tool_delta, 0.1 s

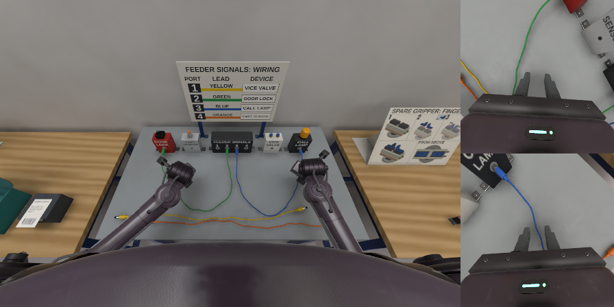R 324 647 324, 28 91 32, 75 0 -67, 30. L -213 648 310, -27 90 33, 63 -9 77, 30. Base. Head 0 55. Camera 724, 0 82 57, 100 0 0

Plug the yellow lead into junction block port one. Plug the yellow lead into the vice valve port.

R475512493494500514500 L517446507510502485500 B500500500 E499500
